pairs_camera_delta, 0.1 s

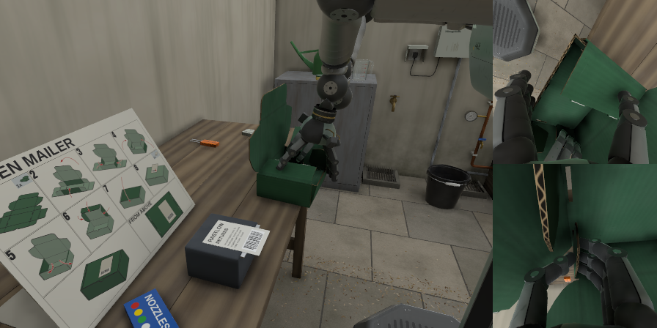R 165 -38 1029, -47 70 55, -41 38 -83, 0, tips 0 -6 141, 23 11 146, 0 9 145, -23 7 145. L 172 15 856, -18 90 40, -98 -13 -15, 126, tips 0 79 143, 23 -74 147, 0 -74 147, -23 -74 146. Base. Camera 460, -1 -90 -43

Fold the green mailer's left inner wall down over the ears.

R: position x=+1 y=+5 z=+1 rotation rx=+0.0 ry=-0.1 rz=-0.6 thumb thumb_x=+0 thumb_y=+15 thumb_z=-8 index index_x=+0 index_y=-12 index_z=-5 middle middle_x=+0 middle_y=-9 middle_z=-3 ring ring_x=+0 ring_y=-3 ring_z=-1 | L: position x=-3 y=+6 z=+15 rotation rx=+0.4 ry=+8.5 rz=-5.1 grip=-6 thumb thumb_x=+0 thumb_y=-6 thumb_z=+3 index index_x=+0 index_y=+0 index_z=-1 middle middle_x=+0 middle_y=+0 middle_z=+0 ring ring_x=+0 ring_y=+0 ring_z=+0 | base forward=+0 left=+0 turn_left=+0.0
